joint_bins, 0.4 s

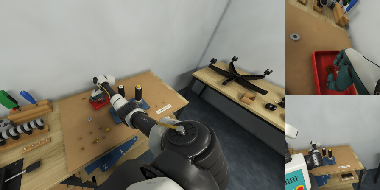R joints 51 14 50 39 -75 -54, 650 -287 20, 0 0 -100, 73 68 0, 18, tips 17 24 107, 17 69 108, 7 45 65, -10 42 57, -22 41 52. Torso joints 287. Base. Head -51 42. Camera 84 -69 648, 40 -58 -71, -78 -62 6

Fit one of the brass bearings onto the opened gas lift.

127 128 133 127 125 131 47 128 128 128 128 128 128 128 127 132 128 127 131 129 127 131 128 128 128 128 128 128
